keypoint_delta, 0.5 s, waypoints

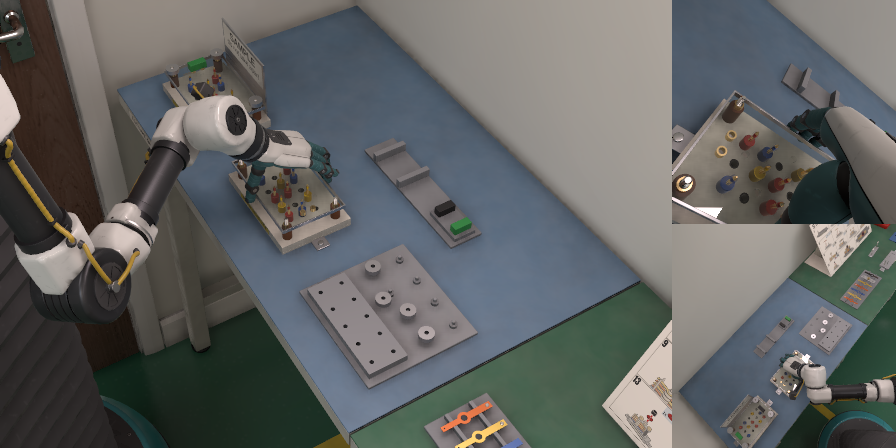R -88 1103 1103, 1 100 4, 87 -3 50, 96, tips 16 -15 122, 22 111 122, 4 110 123, -12 109 121, -28 115 94. Base. Camera 1145, 0 74 68, 100 1 0

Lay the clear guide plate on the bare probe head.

R500495500500500499500501499t500495497i500504497m500505497r500505497l500504496 B500500500
